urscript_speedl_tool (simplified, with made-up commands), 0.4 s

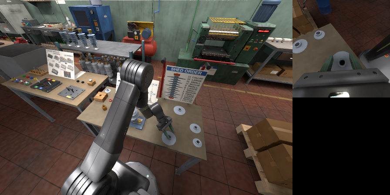R 176 692 314, 49 71 -50, -71 0 -70, 52. Base. Head -62 45. Camera 763, 0 71 71, 100 0 0

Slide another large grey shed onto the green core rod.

speedl(in_tool([-0.011, 0.000, 0.017, 0.02, 0.01, -0.01]), a=5)
rq_move(135)
set_base([0.000, 0.000, 0.000])
set_head([0.00, 0.00])
